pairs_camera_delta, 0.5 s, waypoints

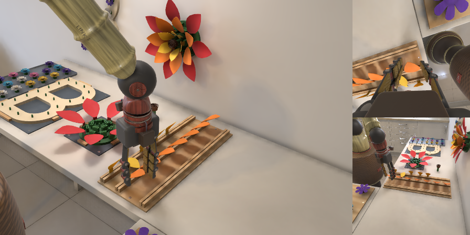R -98 144 878, -5 81 59, -79 32 -52, 53. Base. Camera 647, 6 -86 -51

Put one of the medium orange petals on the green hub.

position x=-1 y=+2 z=+2 rotation rx=+0.1 ry=+0.1 rz=-0.1 grip=-19 | base forward=+0 left=+0 turn_left=+0.0
